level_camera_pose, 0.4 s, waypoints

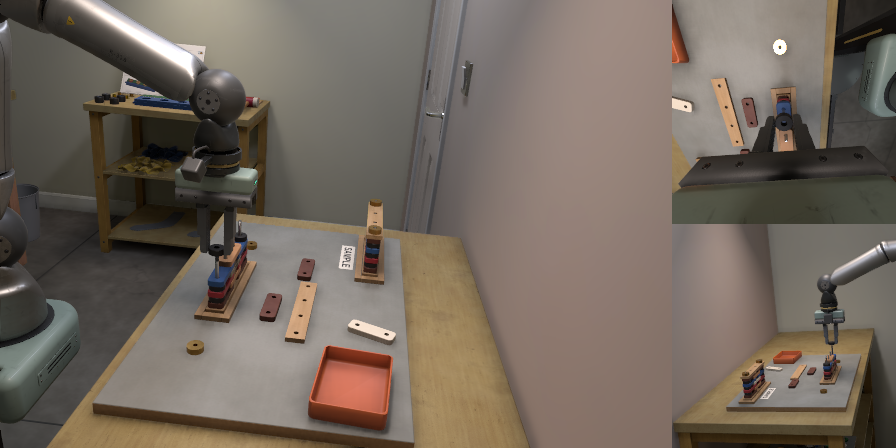R -153 364 769, 0 100 0, -100 0 7, 25. Base. Camera 501, 3 38 93, 100 -8 0
R462591442500600500400500507025 B500500500

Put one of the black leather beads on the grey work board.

R462589440500600500400500508023
